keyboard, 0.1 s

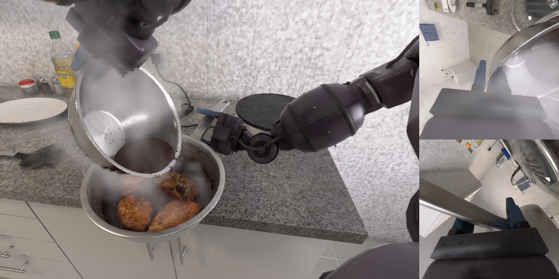R -26 303 491, -89 -7 45, -31 82 -49, 62. L -180 106 338, -72 68 17, 66 74 -16, 15. Camera 1343, 0 58 82, 100 0 0

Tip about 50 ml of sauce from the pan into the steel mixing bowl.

R> x9 L> x15
